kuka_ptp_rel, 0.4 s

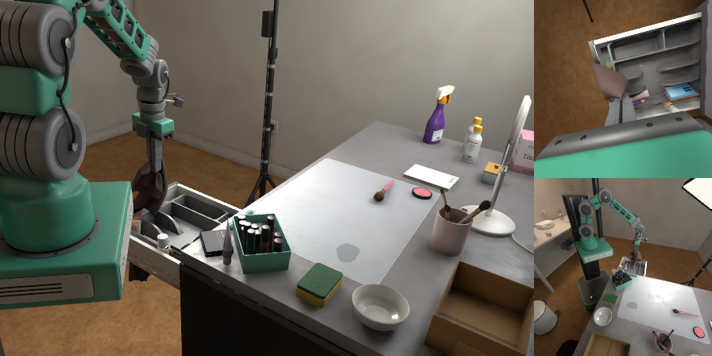R joints -70 10 37 86 0 46 25, 221 435 814, 0 1 -100, 71 -71 0, 3. Torso joints 482. Camera 278 -704 1358, 20 87 -45, 98 -19 7

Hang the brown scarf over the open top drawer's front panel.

PTP_REL {A1 6.40, A2 2.36, A3 3.46, A4 1.51, A5 -0.05, A6 -7.34, A7 -6.34}
GRIP(5.5)
